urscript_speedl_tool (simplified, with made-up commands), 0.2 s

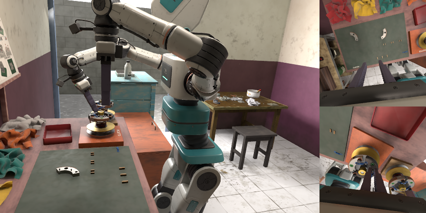R -297 371 1131, 37 90 24, -54 0 84, 10. L -147 192 685, 0 100 0, -19 0 98, 44. Base. Camera 1368, 2 29 96, 100 -7 0

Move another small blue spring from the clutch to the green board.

right: speedl(in_tool([-0.033, -0.026, -0.070, 0.01, 0.04, -0.15]), a=5)
right: rq_move(255)
left: speedl(in_tool([0.000, 0.000, 0.000, 0.00, 0.00, 0.00]), a=5)
left: rq_move(166)
set_base([0.000, 0.000, 0.00])
